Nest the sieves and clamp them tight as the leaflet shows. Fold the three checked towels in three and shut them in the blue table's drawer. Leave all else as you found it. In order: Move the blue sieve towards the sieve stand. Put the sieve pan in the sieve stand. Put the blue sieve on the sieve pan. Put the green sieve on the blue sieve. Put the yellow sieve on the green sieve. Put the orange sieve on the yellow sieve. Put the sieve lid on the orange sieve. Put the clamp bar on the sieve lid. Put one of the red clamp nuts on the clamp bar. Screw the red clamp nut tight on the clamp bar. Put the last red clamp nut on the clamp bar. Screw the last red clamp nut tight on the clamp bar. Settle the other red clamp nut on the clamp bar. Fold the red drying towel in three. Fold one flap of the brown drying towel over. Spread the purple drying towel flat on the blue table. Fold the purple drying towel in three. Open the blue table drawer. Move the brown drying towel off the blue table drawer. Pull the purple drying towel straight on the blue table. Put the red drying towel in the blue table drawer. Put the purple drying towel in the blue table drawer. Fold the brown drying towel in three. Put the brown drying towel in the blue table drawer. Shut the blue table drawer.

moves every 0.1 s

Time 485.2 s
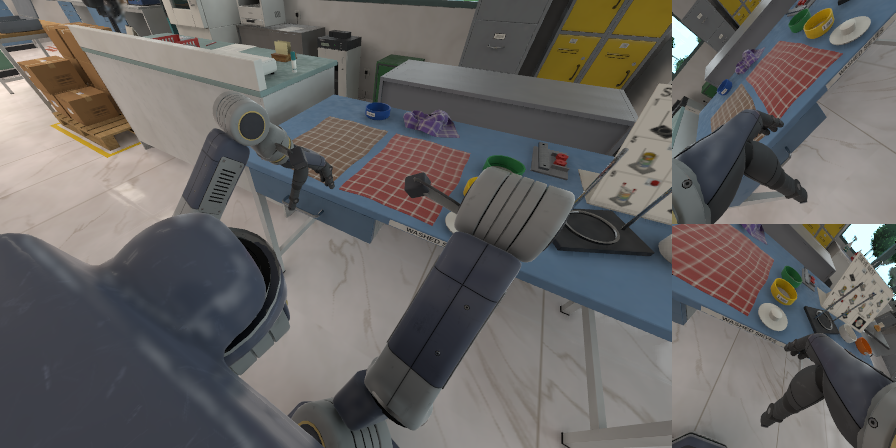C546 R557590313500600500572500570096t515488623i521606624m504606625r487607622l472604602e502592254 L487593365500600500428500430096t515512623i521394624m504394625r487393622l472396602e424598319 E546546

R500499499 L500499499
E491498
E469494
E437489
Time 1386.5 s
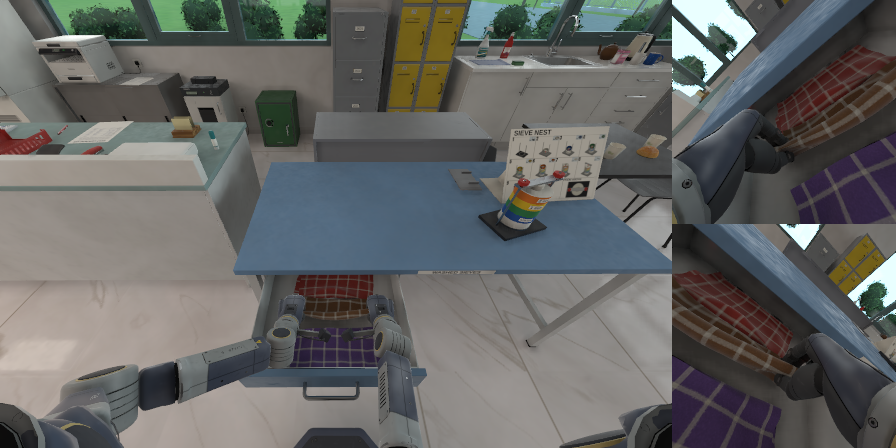C544 R530693345500597526500474597000t517542623i523557627m503556625r487548622l473551609e522629232 L472693345500597526500526403000t516460625i522446627m505446626r487453622l472451610e409619271 E500544

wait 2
R501500498 L500501499
R501502498499500500500 L501502498499500500500
R500503497t503533481 L501502497t504460477
R500502497499500500500t501526487i497480491m502492496r500502500l499502500 L500502497499500500500t503468484i498521491m500509495r500498500l500498500
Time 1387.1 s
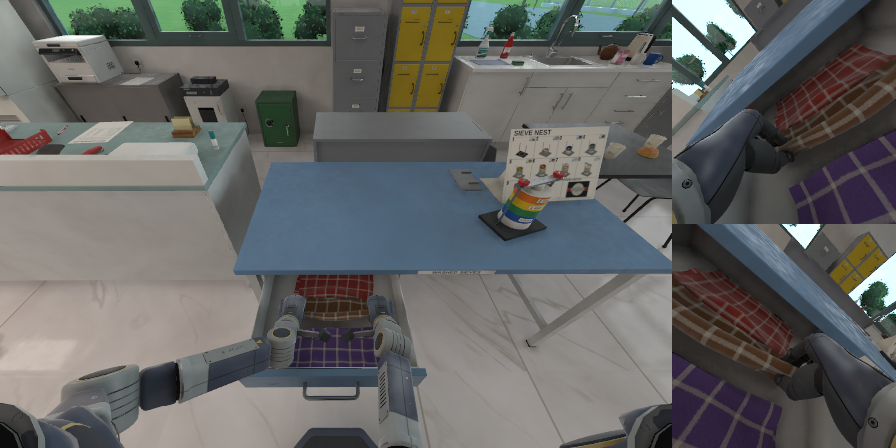C544 R530694344500597525500475597000t517542623i523557627m503556625r487548622l473551609e521629232 L473694344500597525500525403000t516460625i522446627m505446626r487453622l472451610e409619271 E500544

R500502496498500501500t499508497i498492496m501498499r500507500l500505500 L500502496498500500500t500486494i499509496m499504497r500494500l500495500
R501501496498500501500t498495501i498500498m501502500r500508500l500509500 L500501496498500500500t499502499i500496499m499496499r500490500l500489500
R501500497498500500500t497492502i499501499m500503500r500508500l500508500 L501500497498501500500t500501499m500499499r500494500l499494500
R501499497498500500500t498490501i499504499m500504500r500507500l500507500 L500499497498500500500t499507500i500494498m500494500r500492500l500492500
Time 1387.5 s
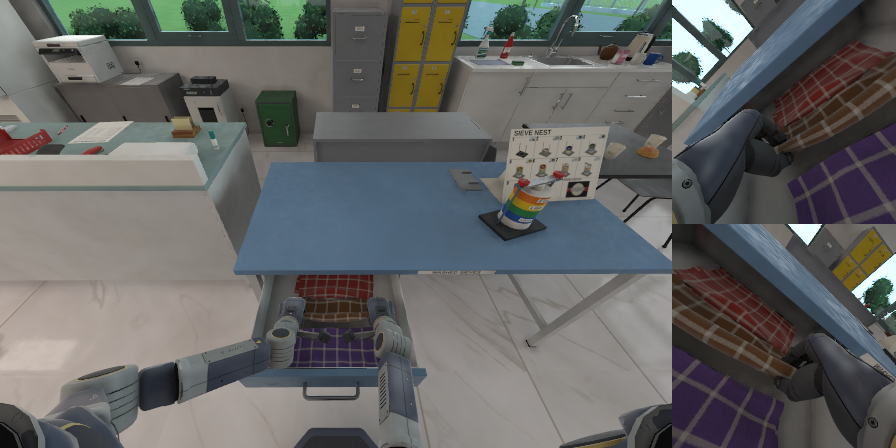C544 R530695343500597522500478597004t516538624i521557625m504558625r488556622l473559609e521629233 L472695343500598522500522402002t515461624i521444626m504444625r487445621l472442610e409619271 E500544

R500499497498500500500m500504500r500505500l500505500 L500499497498500500500i500496499m500496500r500495500
R500499496498500500500t500495500i500504500m500504500r500505500l500505500 L500499496498500500500t500507500i500495500m500494500r500493500l500493500
R500499496498500500500t500497500i500504501m500504500r500504500l500504500 L501499496498500500500i500496501m500496500
R501499496497500500500t500497500i500504500m500504500r500504500l500504500 L501499496497500500500t500504500i500496500m500495500r500495500l500495500
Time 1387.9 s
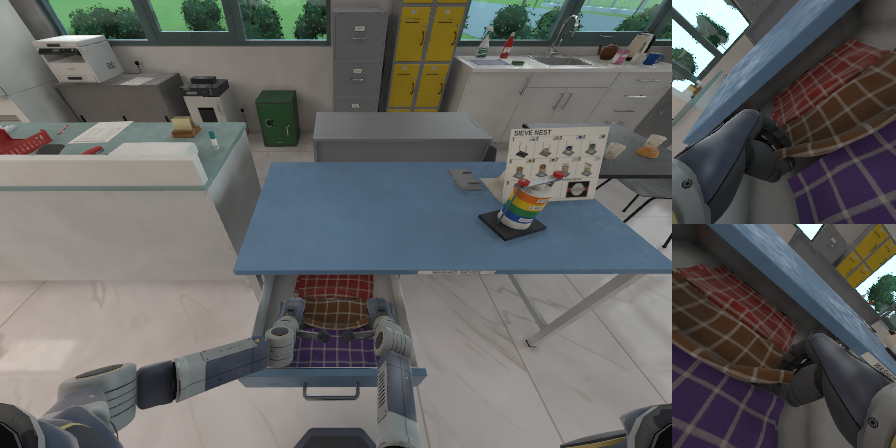C544 R530694342500598519500481598017t515531624i521562625m504563625r487563622l473565609e519628233 L472694341500598519500519402016t515469624i521438625m504438625r487437621l472435610e408618272 E500544

R501499496497500500500t500496500i500504500m500504500r500504500l500504500 L501498496497500500500t500504500i500496500m500496500r500496500l500496500
R500499496498500500500t500496500i500504500m500503500r500504500l500504500e492496503 L500498496498500500500t500504500i500496500m500496500r500496500l500496500
R501498495498500500500t500496500i500504500m500503500r500504500l500504500e489495503 L500498496498500500500t500504500i500496500m500496500r500496500l500496500
R501498495497500500500t500496500i500503500m500503500r500503500l500503500e492496503 L500498495497500500500t500504500i500496500m500496500r500496500l500496500
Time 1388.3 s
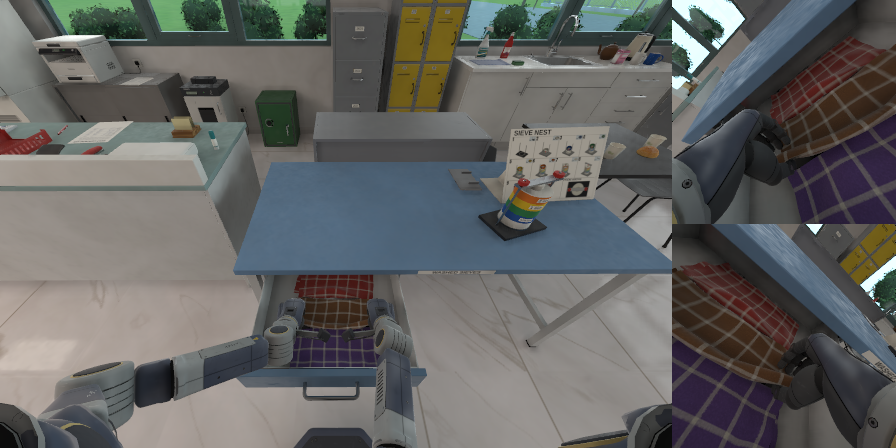C544 R530694340500599515500485599026t515526624i521568625m504567625r487568622l473570609e516626233 L472694340500599515500515401026t515473624i521433625m504432625r487432621l472430610e407617272 E500544

R500498495497500500500t500496500i500503500m500504500r500503500l500503500 L500498495497500500500t500504500i500496500m500496500r500496500l500496500
R500498495497500500500t500496500i500504500m500504500r500503500l500503500 L501498495497500500500t500504500i500496500m500497500r500496500l500496500
R501498495497500500500t501496500i500504500m500504500r500504500l500504500 L501498495497500500500t500504500i500496500m500496500r500496500l500496500
R501498495497500500500t501496500i500504500m500504500r500504500l500504500 L501498495497500500500t500504500i500497500r500497500l500497500
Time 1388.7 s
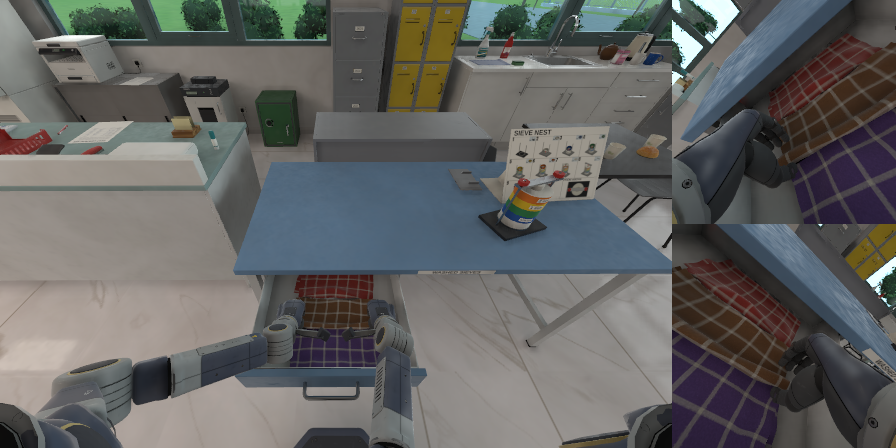C544 R530693338500599511500489599034t514522624i521571625m504572625r487572622l472574609e514625234 L473693338500599511500511401034t515477624i521428625m504428625r487428621l472426610e406616273 E500544

R500499495497500500500t500496500i500504500m500504500r500504500l500504500 L500498495497500500500t500504500i500497500m500496500r500496500l500497500
R500498495497500500500t500496500i500504500m500503500r500504500l500504500 L500498495497500500500t500504500i500497500m500497500l500497500
R500498495498500500500t500496500i500503500m500503500r500504500l500504500 L500498495497500501500t501504500i500496500m500496500r500496500l500496500
R501498496498500500500i500503500m500503500 L501498496498500501500t501504500
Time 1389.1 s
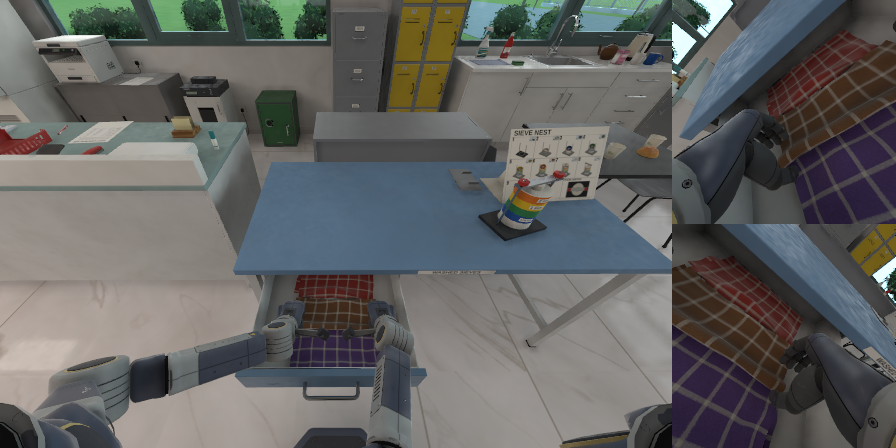C544 R530693336500600507500493600045t515517624i521577625m504577625r487578622l472580609e512624234 L472693336500600506500506400045t515483624i521423625m504423625r487423622l472421610e406615274 E500544

R501499496498500500500t500498500r500502500l500502500 L501499496498500500500i500497500m500497500r500497500l500497500
R501499497498500500500 Le499496504
Rt500499500m500501500 L500499498499500500500
hold
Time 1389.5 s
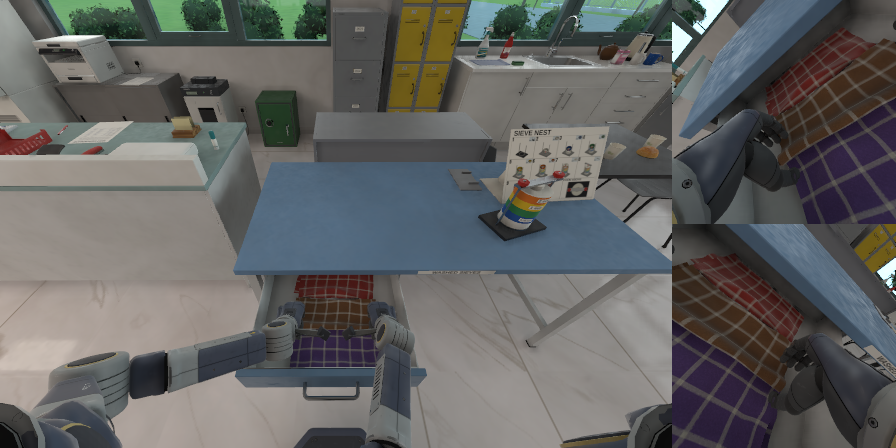C544 R530693335500600504500496600049t515515624i521579625m504579625r487579622l472582609e512624235 L472693335500600504500504400050t515485624i521421625m504420625r487420621l472418610e405614275 E500544

hold
hold
R500498499 L501498499
R500496498 L501496499
R500493498 L500493499
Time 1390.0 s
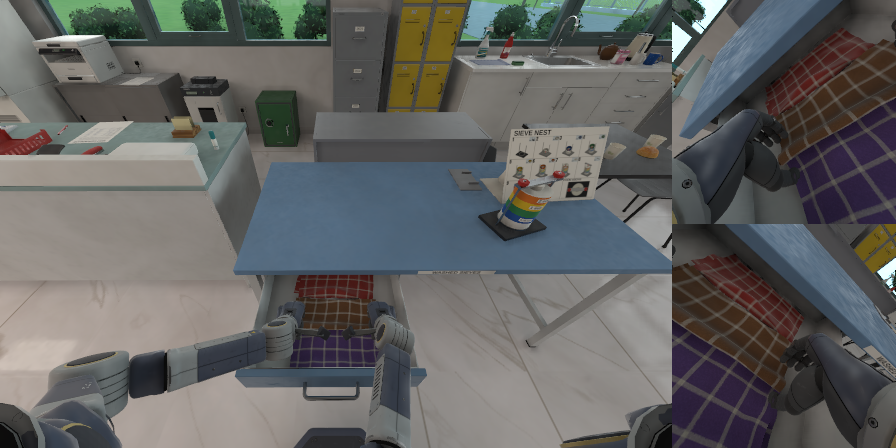C544 R530692335500600504500496600049t515515624i521579625m504579625r487579622l472582609e511623234 L473692334500600503500503400050t515485624i521421625m504420625r487420621l472418610e405614275 E500544

R501490499 L500490499
R501487499 L500487499
R501484498 L501484498
R500482498501500500500e489493500 L501481498501500500500
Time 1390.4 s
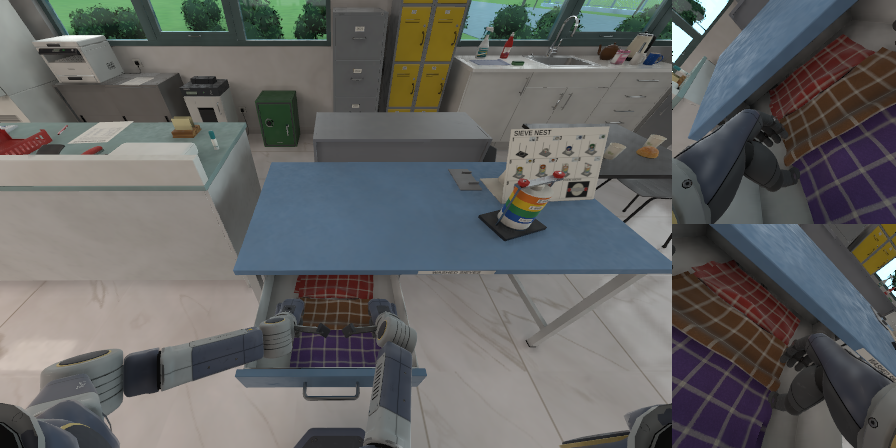C544 R530687334500600504500496600049t515515624i521579625m504579625r487579622l472582609e510622234 L472687334500600503500503400050t515485624i521421625m504420625r487420621l472418610e403612275 E500544

R500479498502500500500e484489502 L500479498502500500500
R501476498503500500500e487489500 L500476499503500500500
R501473498503500500500e491491497 L501473499503500500500
R501471498504500500500e486487499 L501471498504500500500
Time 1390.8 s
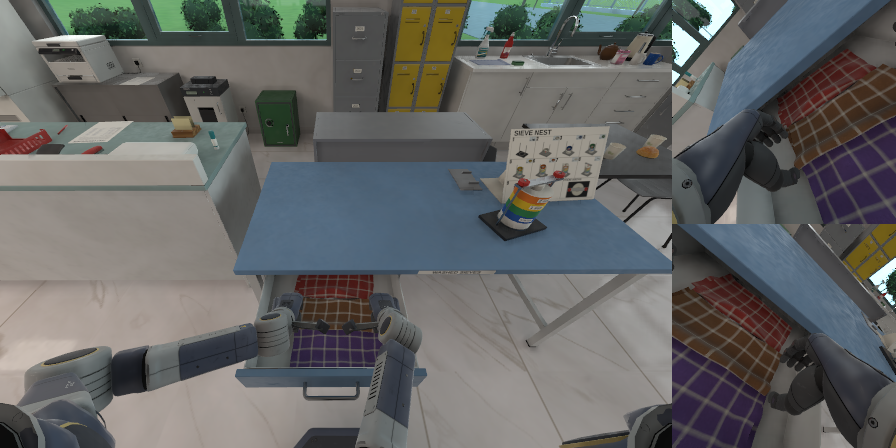C544 R530676334500600508500492600049t515515624i521579625m504579625r487579622l472582609e504618233 L473676334500600507500507400050t515485624i521421625m504420625r487420621l472418610e401610275 E500544

R501471498504500501500e485485500 L501471498504500500500
R501474498503500501500e490489499 L500473498504500500500
R500477499503500500500 L500477498503500500500
R500484499 L501484499502500500500
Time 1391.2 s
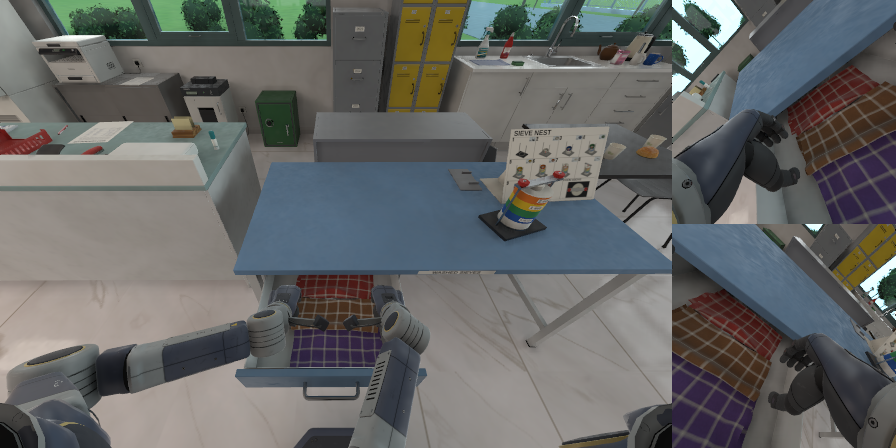C544 R530665334500599513500487599049t515515624i521579625m504579625r487579622l472582609e500613232 L472665334500599513500513401050t515485624i521421625m504420625r487420621l472418610e398607275 E500544

R501490499501500500500 L501490499
R501495499501500500500 L501495499
hold
R501500499
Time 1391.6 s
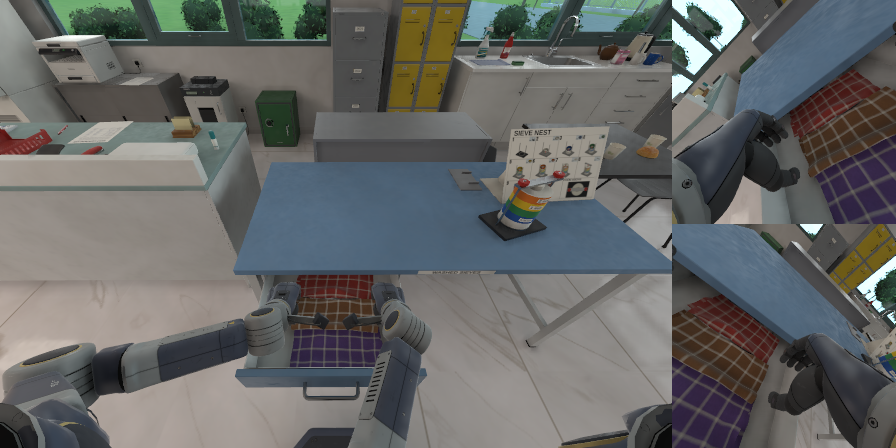C544 R530662334500599514500486599049t515515624i521579625m504579625r487579622l472582609e499612231 L472662334501599514500514401050t515485624i521421625m504420625r487420621l472418610e398607275 E500544

hold
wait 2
B496500500
B484500500
B468500501
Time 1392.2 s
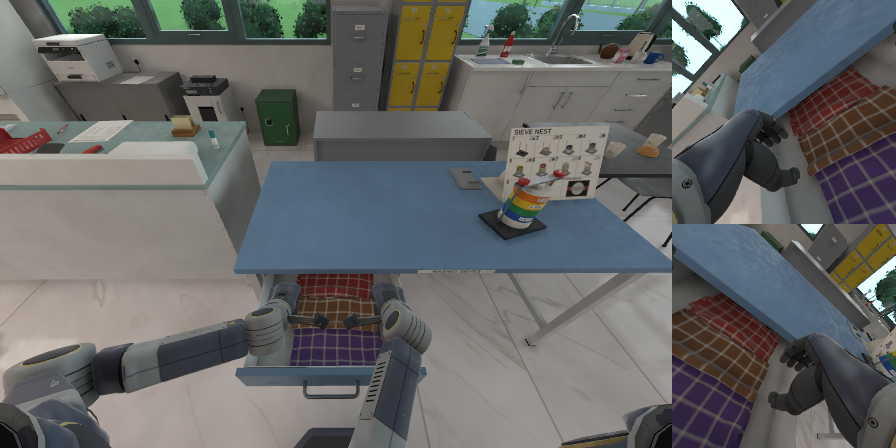C544 R530663333500599513500487599049t515515624i521579625m504579625r487579622l472582609e499612229 L472663333500599513500513401050t515485624i521421625m504420625r487420621l472418610e398607273 E500544

B455501501
B451501502
B456500501
B468500501
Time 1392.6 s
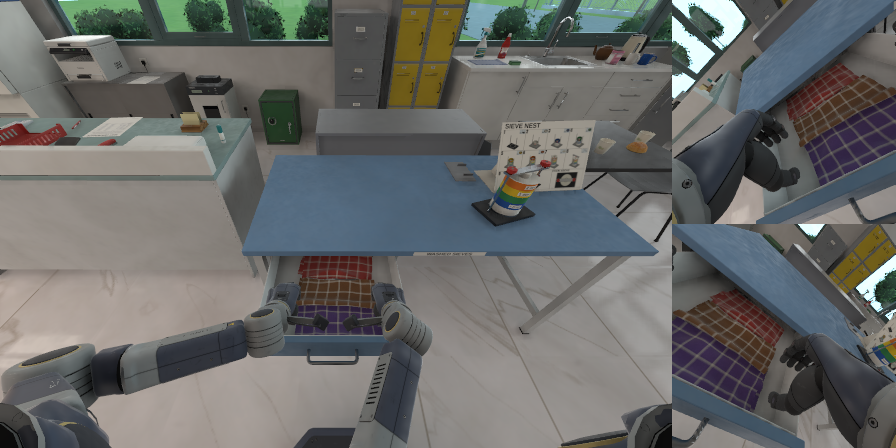C544 R530662334500599515500485599050t515515624i521579625m504579625r487579622l472582609e499612233 L473662334501599514500514401050t515485624i521421625m504420625r487420621l472418610e398607277 E500544

B485500500
hold
hold
hold
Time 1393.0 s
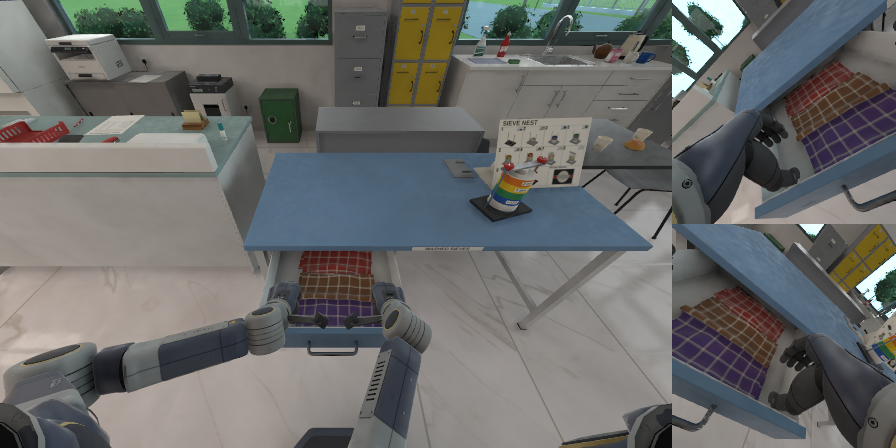C544 R530663334500599514500486599050t515515624i521579625m504579625r487579622l472582609e499612231 L472663334500599513500513401050t515485624i521421625m504420625r487420621l472418610e398607274 E500544

hold
hold
hold
hold
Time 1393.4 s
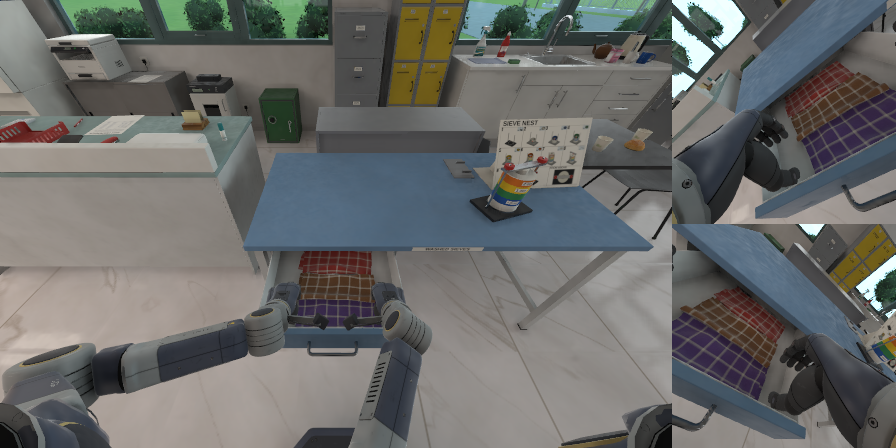C544 R530662334500599514500486599050t515515624i521579625m504579625r487579622l472582609e499612232 L472662334500599514500514401050t515485624i521421625m504420625r487420621l472418610e398607275 E500544

hold
hold
R502498499 L500499497500498500500t500499500i500501500m500501500r500501500l500501500
R504497500 L499499493501496500500t500496500i500504500m500504500r500504500l500502500
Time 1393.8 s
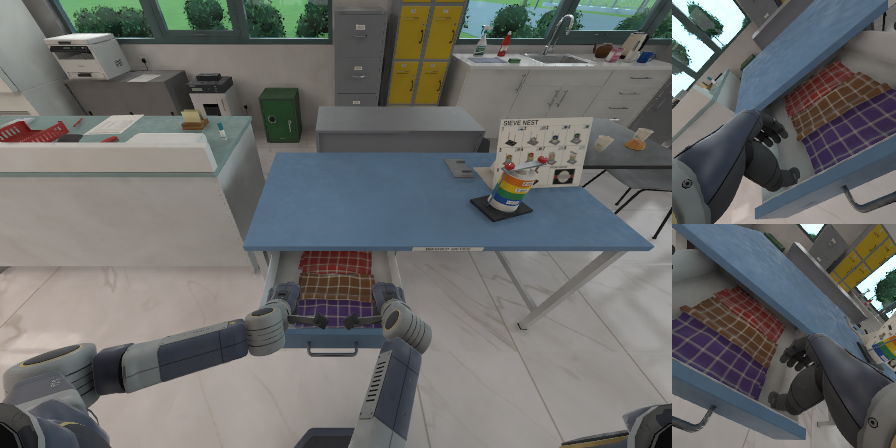C544 R530662334500599514500486599050t515515624i521579625m504579625r487579622l472582609e499612231 L472662333500599513501513401050t515485624i521421625m504420625r487420621l472418610e398607274 E500544

R508495502501500500500 L497499489502493501500t500494500i500502500m500501500l500504500
R510493503502500500500 L496499486502490501500t501485498i500507499m500503499r500505500l500505500
R513491504 L494499483502488501500t500496500i500504500m500505500r500505500l500503500
R515491504502500500500 L493499481503486501500t499498501i500504501m500509501r500505500l500506500
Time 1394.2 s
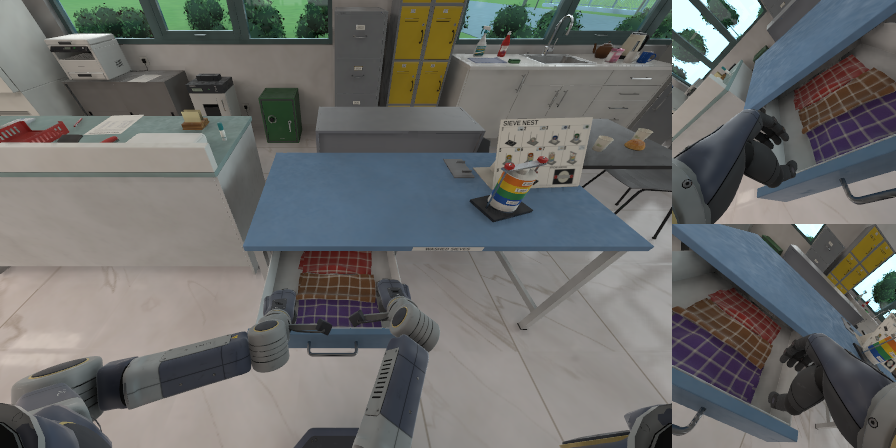C544 R534660336500599516500484599050t515515624i521579625m504579625r487579622l472582609e501614234 L470662328497599516515516402033t516474623i521427625m504425625r487426622l473423610e400612271 E500544

R515491504502500500500 L493500481503486501500t499500501i500503501m500504501r500505500l500503500
R515490505502500500500 L493501481503486501500i500505500m500505500r500505500l500506500
R515490506502500500500 L494503483503487501500t500496500i500506500m500506500r500505500
R515490505502500500500 L495505485503488502500t500496500i500506500r500505500l500508500
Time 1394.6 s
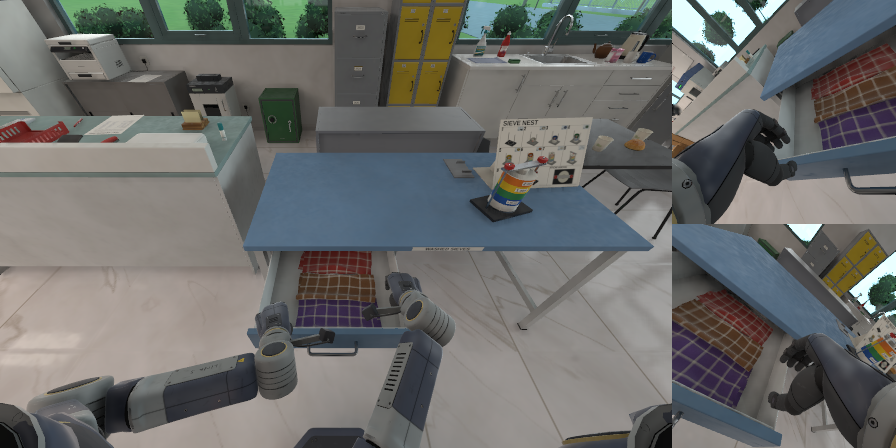C544 R541656338501598518500482598050t515515624i521579625m504579625r487579622l472582609e504618237 L467663321493598520534521409027t515474624i521432626m504433626r487433622l473429610e403617266 E500544

R514490505502500501500 L494507486503489502500t500496500i500506500m500506500r500505500
R515490505502500500500 L494509487503490502500t500496500i500506500m500506500r500505500l500506499
R515490505502500500500 L494510488504490502500t500496500i500506500m500505500r500505500l500505499
R515491504502500500500 L495511489504491502500t500496500i500506500m500505500r500505500l500506500
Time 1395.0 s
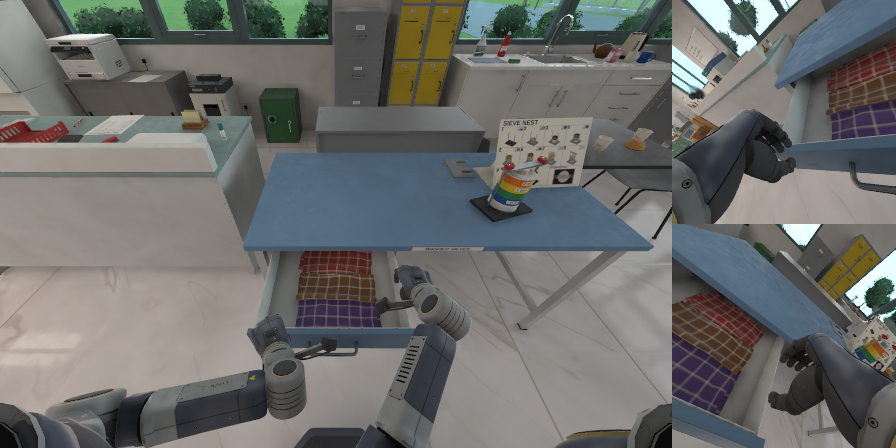C544 R547651341500598521500479598050t515515624i521579625m504579625r487579622l472582609e508621242 L463667315487596524548527416014t515469624i521440626m504440626r487439622l473437609e407621263 E500544

R513491504502500500500 L496513491503492502500t500496500r500504500l500504500
R512492504502501500500 L497514492502494502500t500495500i500506500m500506500r500505500l500505500
R509494503 L498515494502496502500t500495500i500506500m500506500r500505500l500505500
R506496501501500500500 L499516496502498501500t500495500i500505499m500506499r500505500l500505500
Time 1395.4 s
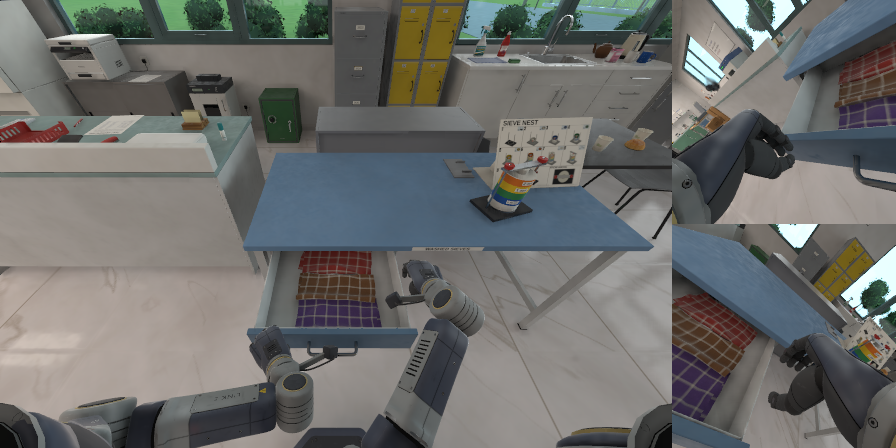C544 R551648343500597523501477597050t515515624i521579625m504579625r487579622l472582609e510623245 L462672312482595526554531422004t515464624i521445626m504445626r487444622l472443609e410624261 E500544

R504497500 L500517498501499501500t500495500r500504500
L500517500501500501500t500495500l500502500
L501515501t500492497i499505498m501502499
L501514501t502481492i499512496m501505498
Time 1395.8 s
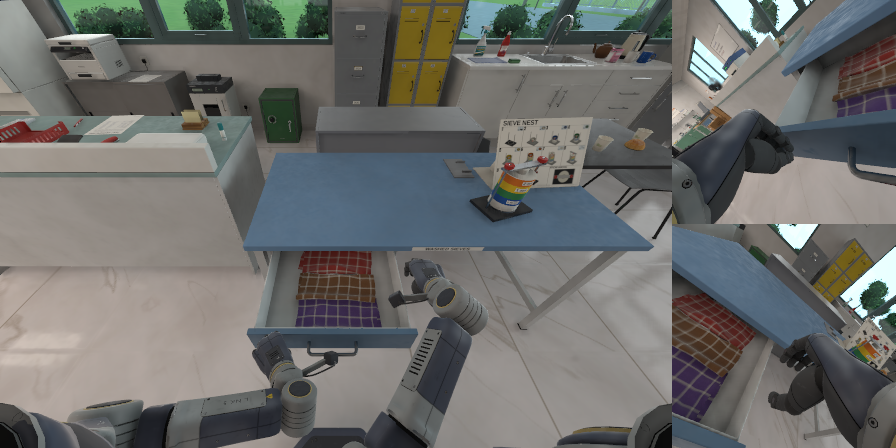C544 R553647343500597524500476597050t515515624i521579625m504579625r487579622l472582609e511624246 L461680312480594527555534423000t515459624i521448625m504450625r487449622l472447609e412625261 E500544

L501512502t503478489i499514494m501506497
L500509502t502488495i499509497m500503499
L500506501t500498499i499503499m499500500
L500503500t500501500i498502499
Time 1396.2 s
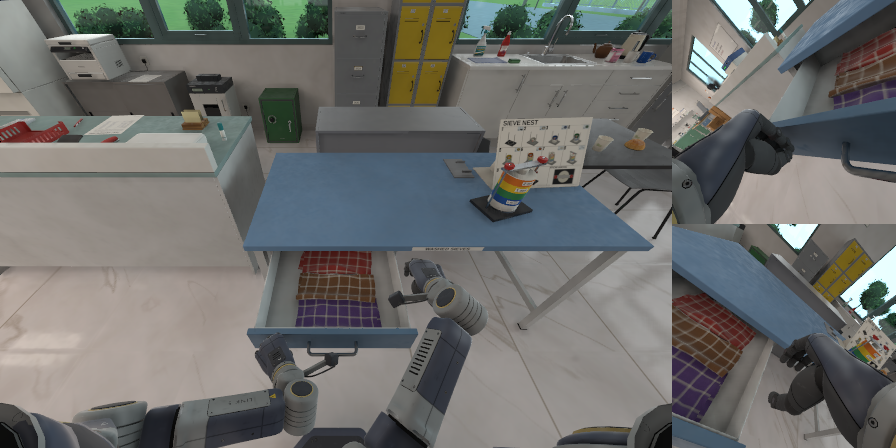C544 R553648343500597524500476597050t515515624i521579625m504579625r487579622l472582609e511624246 L461685313480594527555534423000t515457623i522449626m504451625r487449622l472447609e413626261 E500544

Li499502499
hold
Lm501500500
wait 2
L500500500501500501500
